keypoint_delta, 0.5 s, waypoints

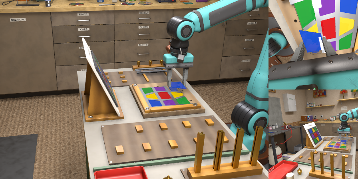R 180 521 1226, 1 100 -1, -98 0 -19, 52. Camera 571, 1 41 91, 100 -1 0

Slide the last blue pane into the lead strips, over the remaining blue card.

R508518552495500502505500503
